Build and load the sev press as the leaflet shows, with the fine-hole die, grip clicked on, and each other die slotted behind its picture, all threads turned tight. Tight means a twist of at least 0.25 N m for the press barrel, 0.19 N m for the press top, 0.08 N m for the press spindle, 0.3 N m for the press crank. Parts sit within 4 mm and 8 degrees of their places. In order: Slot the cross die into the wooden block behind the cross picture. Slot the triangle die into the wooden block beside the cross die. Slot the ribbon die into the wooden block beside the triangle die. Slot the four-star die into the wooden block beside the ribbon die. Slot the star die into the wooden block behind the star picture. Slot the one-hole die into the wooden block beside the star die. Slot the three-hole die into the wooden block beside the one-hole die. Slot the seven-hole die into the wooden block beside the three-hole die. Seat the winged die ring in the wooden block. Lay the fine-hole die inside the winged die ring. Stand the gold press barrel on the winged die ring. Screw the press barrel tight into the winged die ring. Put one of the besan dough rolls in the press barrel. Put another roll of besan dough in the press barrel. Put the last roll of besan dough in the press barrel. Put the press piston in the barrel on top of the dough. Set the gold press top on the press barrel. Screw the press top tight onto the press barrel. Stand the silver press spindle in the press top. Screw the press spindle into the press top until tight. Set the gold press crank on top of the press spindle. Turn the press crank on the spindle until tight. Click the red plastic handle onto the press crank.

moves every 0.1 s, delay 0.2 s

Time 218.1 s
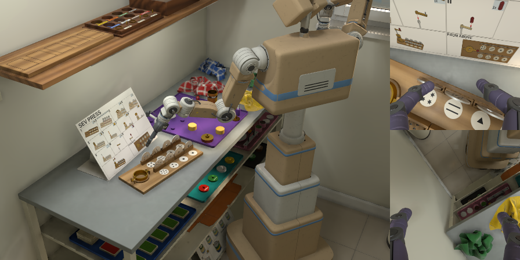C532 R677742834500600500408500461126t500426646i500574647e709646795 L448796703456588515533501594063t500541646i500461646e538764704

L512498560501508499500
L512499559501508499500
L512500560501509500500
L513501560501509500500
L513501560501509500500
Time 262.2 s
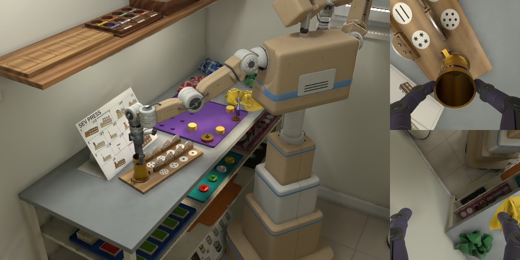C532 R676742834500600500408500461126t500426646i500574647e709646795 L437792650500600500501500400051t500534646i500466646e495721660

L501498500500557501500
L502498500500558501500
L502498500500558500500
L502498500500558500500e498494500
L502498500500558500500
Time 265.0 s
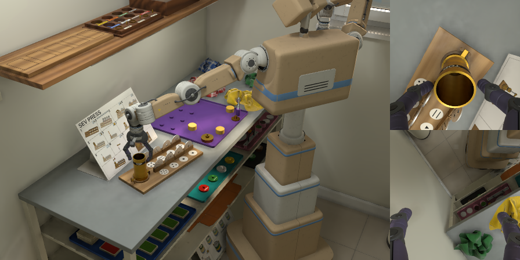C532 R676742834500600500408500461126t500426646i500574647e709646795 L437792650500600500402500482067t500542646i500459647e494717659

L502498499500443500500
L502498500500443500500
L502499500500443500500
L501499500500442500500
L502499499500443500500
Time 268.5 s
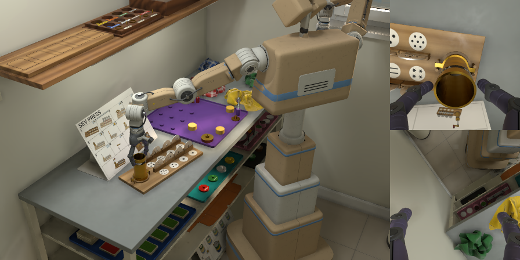C532 R676742834500600500408500461126t500426646i500574647e709646795 L437792650500600501459500409067t500542646i500459647e489721677

hold
hold
Lt500495500i500505500
L502498499
Lt500495500i500505500
Lt500495500i500505500
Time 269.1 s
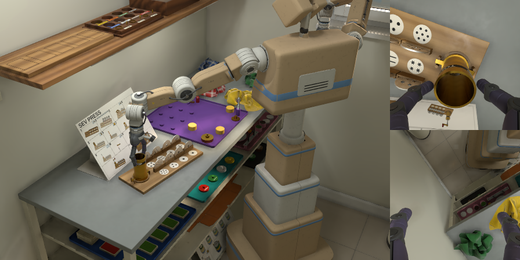C532 R676742834500600500408500461126t500426646i500574647e709646795 L437792650500600500464500407060t500539646i500462647e489721677

Lt500495500i500505500
Lt500500501i500501500
Lt500492499i500513498
Lt500483496i500525493
Lt500477493i500534489
hold
Lt500476493i500534489
hold
L502497500500509500500e498495501
L502497500500525500500
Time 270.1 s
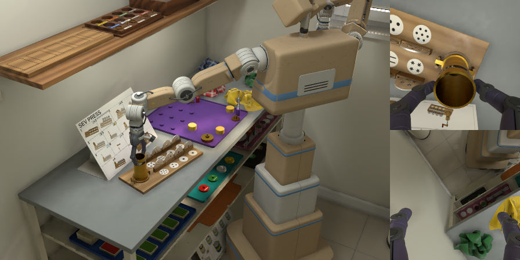C532 R676742834500600500408500461126t500426646i500574647e709646795 L437792650500600500464500407051t500534646i500466646e489721677

L502497499500540500500
L502497499500551500500
L502497500500556501500
L502497500500558501500
L502497500500559500500e510518497
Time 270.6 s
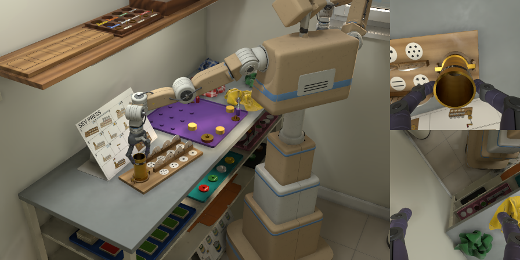C532 R676742834500600500408500461126t500426646i500574647e709646795 L437792650500600500411500455051t500534646i500466646e490723677

L502498499500558500500
L502498499500558501500
L502497499500556501500
L502497499500557500500
L502498499501558500500
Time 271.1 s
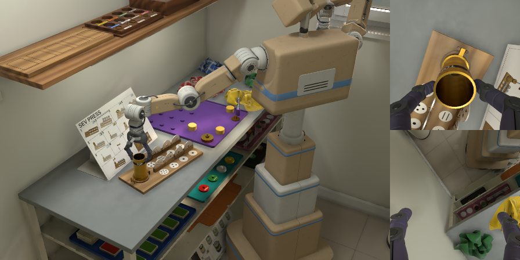C532 R676742834500600500408500461126t500426646i500574647e709646795 L437793650500600500412500548051t500534646i500466646e496732675

L502498499501556501500
L502498499500558501500
L502498499500558500500
L501498499501558500500
L501498499501557501500
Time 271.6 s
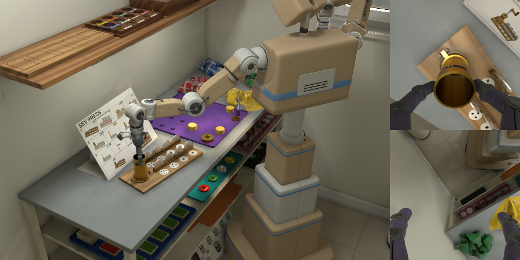C532 R676742834500600500408500461126t500426646i500574647e709646795 L437793650500600499500501600051t500534646i500466646e500738673

L501498499501558501500
L501498499500558500500
L501497499500557500500
L501497500501557500500
L501498500501558500500
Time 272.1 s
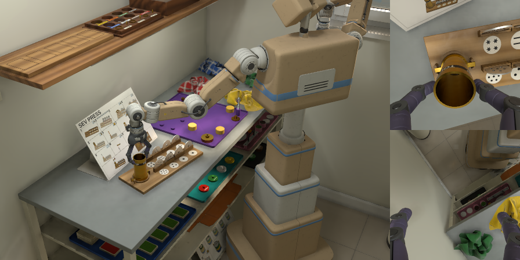C532 R676742834500600500408500461126t500426646i500574647e709646795 L437793650501600499592500538051t500534646i500466646e501739671

L501498499501557500500
L502497499501558500500e495490492
L501497500501557500500
L501497500501557500500
L501497499501553500500
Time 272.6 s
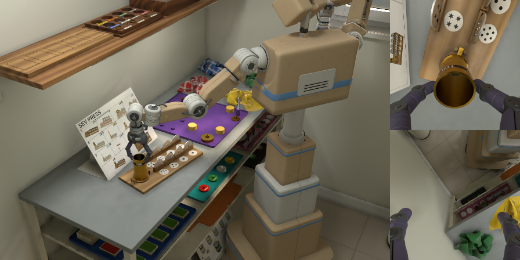C532 R676742834500600500408500461126t500426646i500574647e709646795 L437793650500600500584500446051t500534646i500466646e500736668

L501497500500542500500
L501497500500528500500
L501497500500512500500
hold
hold
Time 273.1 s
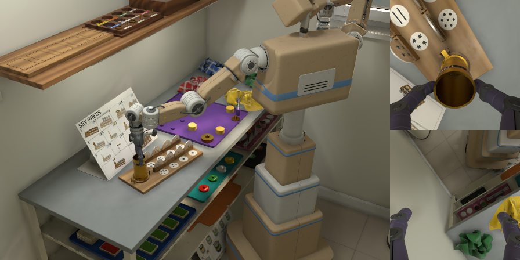C532 R676742834500600500408500461126t500426646i500574647e709646795 L437793650500600500523500403051t500534646i500466646e498731665

hold
hold
L502496499
hold
L501496500
hold
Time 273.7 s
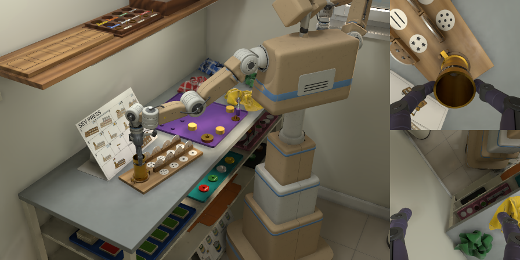C532 R676742834500600500408500461126t500426646i500574647e709646795 L437793650500600500523500403051t500534646i500466646e498731665

hold
L502496499500509500500
L502496499500518500500
L502496500500521500500
L502496500500520500500
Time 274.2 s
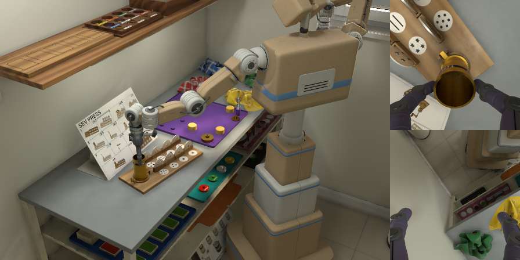C532 R676742834500600500408500461126t500426646i500574647e709646795 L437793650500600500510500401051t500534646i500466646e498730664

L501496500500513500500
hold
hold
L502497499501500501500t500482496i500526493
L502497499501499501500t500494499i500509499
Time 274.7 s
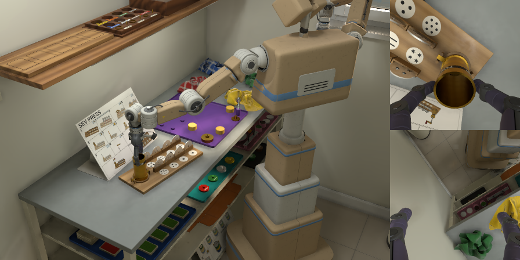C532 R676742834500600500408500461126t500426646i500574647e709646795 L437793650501600500492500400051t500534646i500466646e497728663

L502496500500500500500t500501500i500499500
Lt500503500i500497500
Lt500504500i500495500
Lt500506500i500494500
Li500496500
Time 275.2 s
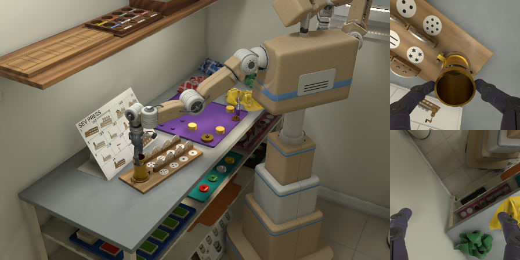C532 R677742834500600500408500461126t500426646i500574647e709646795 L437792650500600500493500400060t500538646i500462647e497728663

L502499499
L502500499
L502501498
hold
L502498499
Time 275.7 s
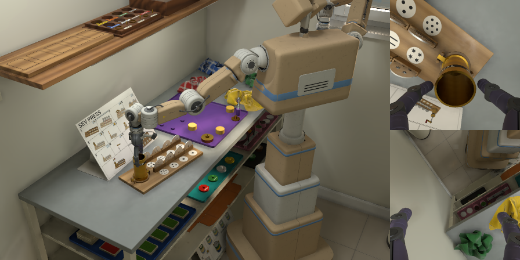C532 R676742834500600500408500461126t500426646i500574647e709646795 L437793650500600500492500400067t500542646i500459647e498728663

hold
hold
L502489500
L502479500
L501476499
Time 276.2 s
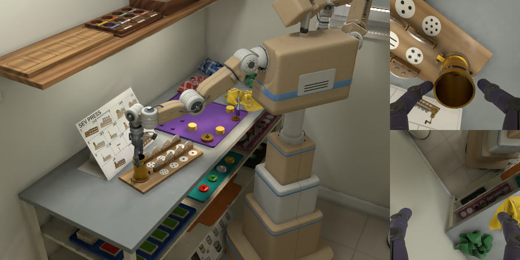C532 R676742834500600500408500461126t500426646i500574647e709646795 L437791650500600500492500400067t500542646i500459647e497728663

L501478499
L502486500
L502494500
hold
hold
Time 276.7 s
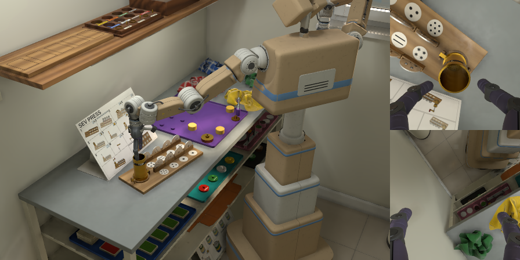C532 R676742834500600500408500461126t500426646i500574647e709646795 L437783650500600500492500400067t500542646i500459647e496727664

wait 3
L501498501
hold
hold
L502498499
hold
B498498495
B490491481
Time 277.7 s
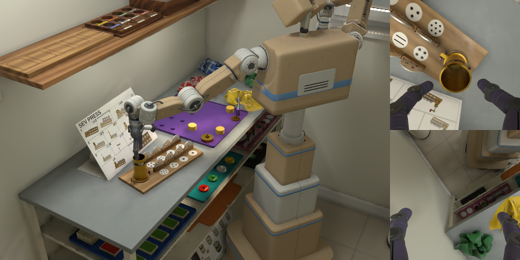C532 R676742834500600500408500461126t500426646i500574647e709646795 L437783650500600500492500400067t500542646i500459647e496726665

B481482464
B474476450
B472474446
B473475449
B480481461
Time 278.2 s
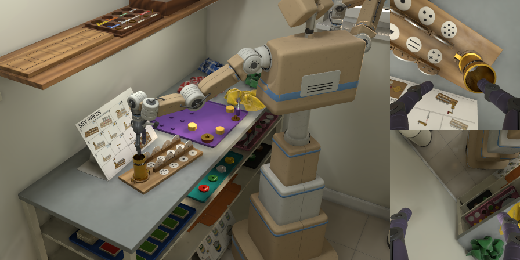C532 R706742819500600500403500474126t500426646i500574647e733646775 L443783670500600500479500402067t500542646i500459647e503727676

B490490479
hold
hold
hold
hold
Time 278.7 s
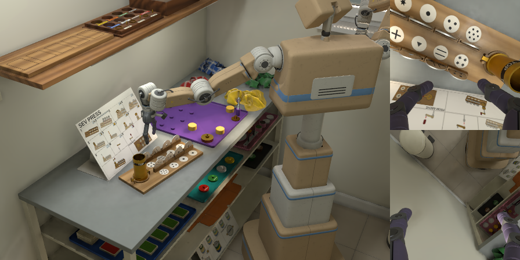C532 R719742810500600500402500481126t500426646i500574647e743646765 L447784680500600500472500404067t500542646i500459647e507726682

hold
L511500512502498497500t500499500i500502500
L518504527504496493500t500493500i500510499
L523508540506494490500t500495500i500504500
L526511548507493488500t500492499i500511498e499502523
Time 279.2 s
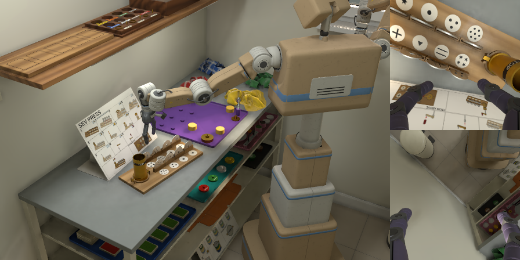C532 R720742810500600500402500481126t500426646i500574647e743646765 L451784686505600503475504403062t500540646i500462647e507728686

L527513554507493487500t500499500i500498500e497497519
L526513553506493488500t500501500e499500518
L526514554505493488500i500495501e502503520
R501499499 L526515555504493488500e501500516
L527515555504493489500e498495512
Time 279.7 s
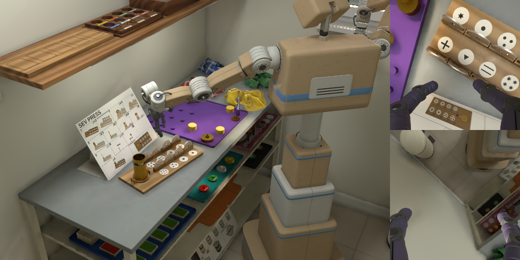C532 R719742810500600500402500481126t500426646i500574647e743646765 L463791711523596514488517402056t500536646i500464646e507730698

L528514553504493490500e498495512
L530513552503493490500e503501518
L532513551503493491500
L534512551503493491500
L535510550502493491500
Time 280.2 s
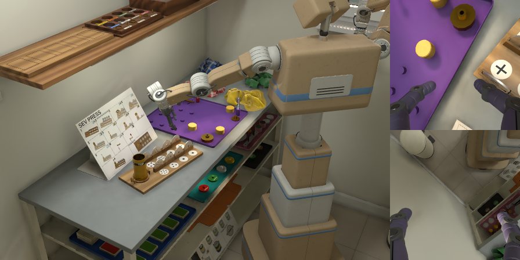C532 R719742810500600500402500481126t500426646i500574647e743646765 L479800743540589522506522403057t500537646i500463647e509730707

L536508549501493492500
L538507548501493492500
L541506547501493492500
L543504544501493492500
L545502544501493492500e526513525
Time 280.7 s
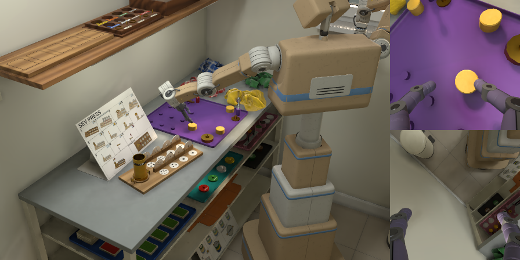C532 R719742810500600500402500481126t500426646i500574647e743646765 L499805770551581529521521405057t500537646i500463647e517736721

L547500543500493491500e528513525
L548497540500492491500
L549495537500492492500
L552493535499491491500
L553491532499490490500
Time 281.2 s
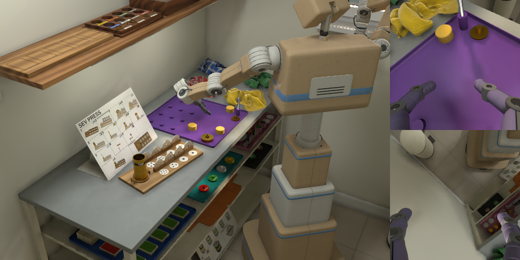C532 R719742810500600500402500481126t500426646i500574647e743646765 L522806791558574535536516408057t500537646i500463647e532743733

L553490527498488489500e547508521
L551492522497486488500
L535502512498488491500
L517512504499491494500
L504510499499495496500
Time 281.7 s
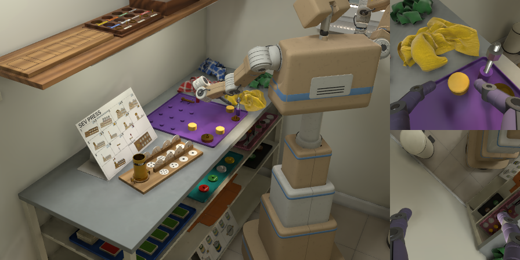C532 R720742810500600500402500481126t500426646i500574647e743646765 L550803807562563547558503419057t500537646i500463647e554747742

hold
hold
hold
hold
hold
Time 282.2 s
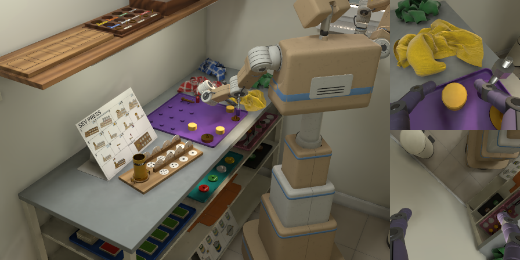C532 R719742810500600500402500481126t500426646i500574647e743646765 L551806808562562549562500421057t500537646i500463647e555749740

hold
L500498497
hold
hold
hold
L499505499
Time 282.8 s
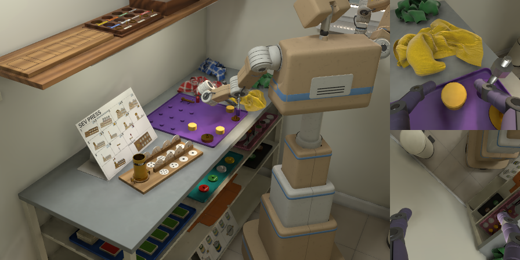C532 R720742810500600500402500481126t500426646i500574647e743646765 L551806807562562549562500421057t500537646i500463647e555749740

L498511500
L498515499
L498516499
L499515499
L499511499501500501500
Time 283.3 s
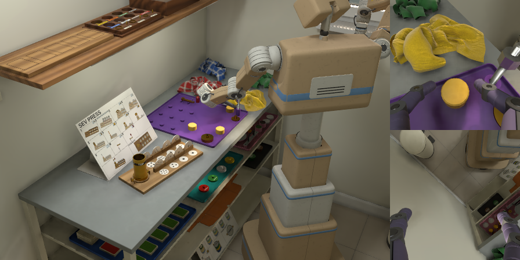C532 R720742810500600500402500481126t500426646i500574647e743646765 L550813808562561548561500421057t500537646i500463647e551750737

L499506498
hold
hold
hold
L501498499t500495500i500505500
L502498499
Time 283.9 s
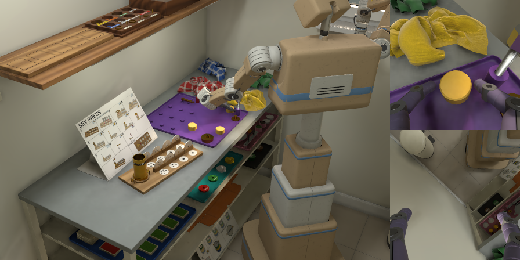C532 R720742810500600500402500481126t500426646i500574647e743646765 L550816808562562549561501421057t500537646i500463647e549750736

Lt500495500i500505500
Lt500495500i500505500
Lt500495500i500505500
Lt500501500i500501500
Lt500498500i500505499
Lt500495499i500509498
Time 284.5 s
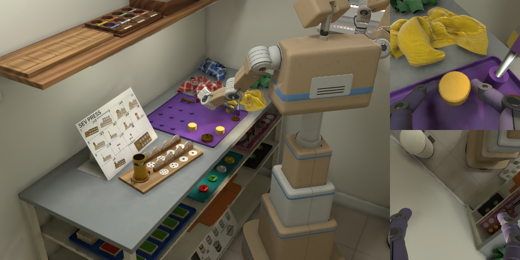C532 R720742810500600500402500481126t500426646i500574647e743646765 L551816808562562549561501421045t500531646i500469647e549750736

Lt500493498i500510497
Lt500492498i500511497
Lt500491498i500511498
hold
hold
Li500511498
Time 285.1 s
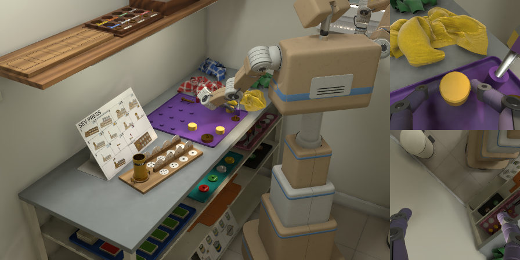C532 R720742810500600500402500481126t500426646i500574647e743646765 L551816808562562549561501421041t500529646i500471646e549750736

hold
L500497498
L500493498
L501489499
L501485499t500492498i500511497
L501483499
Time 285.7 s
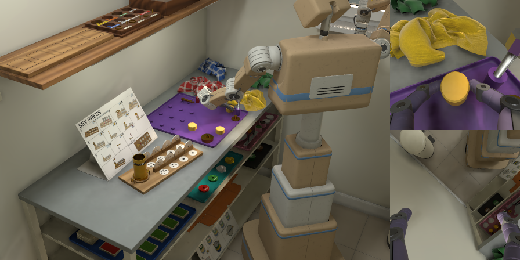C532 R719742810500600500402500481126t500426646i500574647e743646765 L551814808562562549562501421038t500527645i500473646e550750736

L501485499
L500489498
L500493498
hold
hold
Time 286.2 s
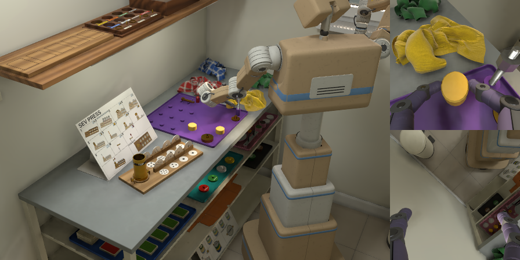C532 R720742810500600500402500481126t500426646i500574647e743646765 L550809808562562549562501421036t500527645i500474646e553750739

hold
L491495488494494501500
L479493476487487502500t500495499i500508499
L468494467483481503500i500507499e522497511
L458495463481477504500t500496499
L454495462481476504500i500506499
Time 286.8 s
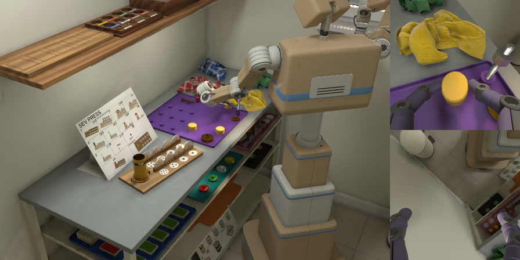C532 R720742810500600500402500481126t500426646i500574647e743646765 L542808800551571548574492434036t500526645i500474646e559749741

L450495463482475505500
L450496464484476505500
L449496463486476505500
L451496462488476506500
L453495461489477506500
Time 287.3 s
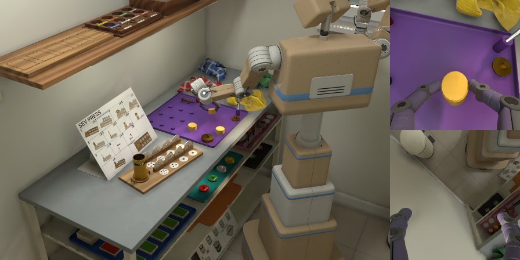C532 R720742810500600500402500481126t500426646i500574647e743646765 L518807783527587542595484472037t500526645i500473647e558751739

L455493459490477506500t500497500
L457492457492477506500
L460491455493477507500e485507480
L463489454494478507500t500496499i500505499e486506480
L465488452495479507500
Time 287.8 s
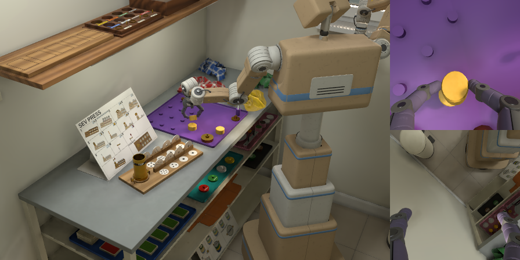C532 R719742810500600500402500481126t500426646i500574647e743646765 L490804758499595530598495522037t500527646i500473647e551756729

L467487450496480507500
L470486448497480507500
L472485447497480508500
L474484446498481508500
L477483447499482508500
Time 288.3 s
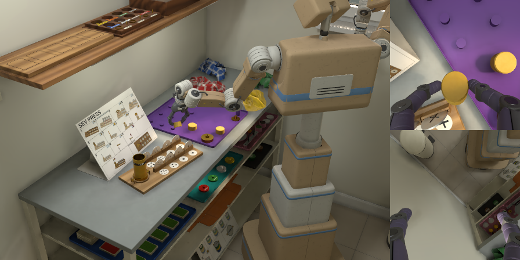C532 R719742810500600500402500481126t500426646i500574647e743646765 L472798731477595519582509557037t500527646i500473647e546758718

L479482446499482508500
L480482443500482509500
R501499499 L481482444501482509500e491501480
L483482444501483509500e491500480
L483482443502483509500e492500478
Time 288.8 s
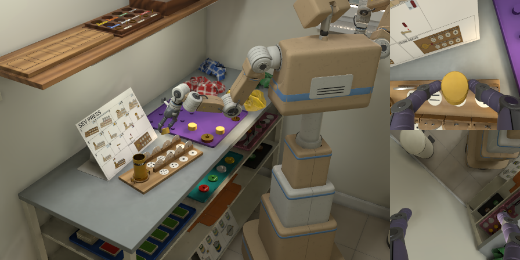C532 R719742810500600500402500481126t500426646i500574647e743646765 L460790705460591510560518578037t500527646i500473647e541759708

L483481443503482510500e493499476
L484483445504483511500
L484483443504482512500
L483484443506482513500
L481487444508480515500
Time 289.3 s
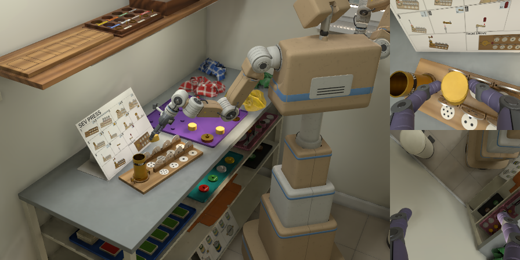C532 R719742810500600500402500481126t500426646i500574647e743646765 L449780672442581498525520595037t500527646i500473647e537758696

L481493452511479517500
L484501461512480518500e514506481
L491510477509485514500e517508488
L498516490506491509500e516508496
L501511498
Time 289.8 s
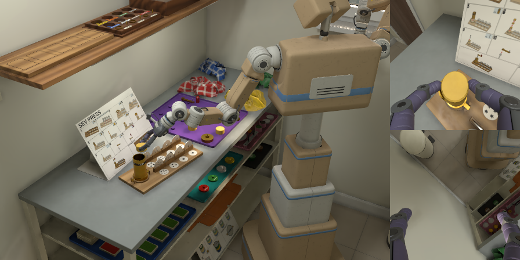C532 R719742810500600500402500481126t500426646i500574647e743646765 L439778650425565490490504599038t500527646i500473647e539759686

hold
hold
hold
hold
hold
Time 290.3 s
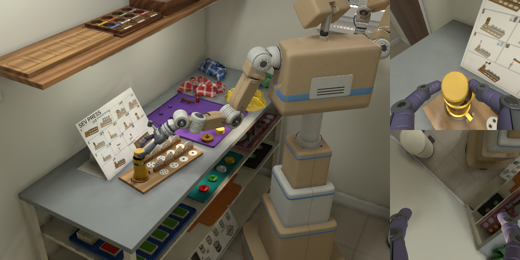C532 R719742810500600500402500481126t500426646i500574647e743646765 L439782649422562488485500599038t500527646i500473647e541760686

L501499501
L501499502
hold
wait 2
L499502499
L497505500500500499500
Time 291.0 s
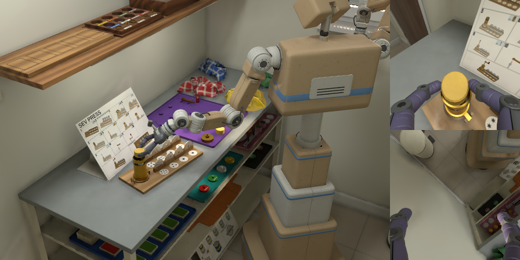C532 R719742810500600500402500481126t500426646i500574647e743646765 L439782650422562488485500599038t500527646i500473647e542760687

L498507500
L500507500
L501507499
L501506499
hold
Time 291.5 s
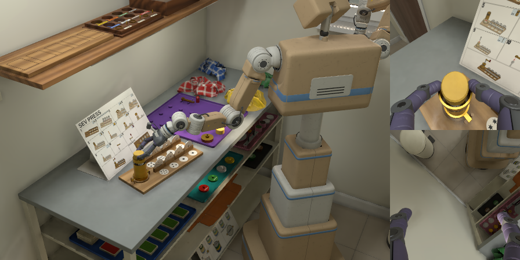C532 R719742810500600500402500481126t500426646i500574647e743646765 L438787650423562488485500599038t500527646i500473647e542760686

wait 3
Lt500497499i500504499
Lt500499500i500501500
Lt500501500i500499500
Lt500503500i500497500
Lt500505500i500495500
Lt500508500i500493500
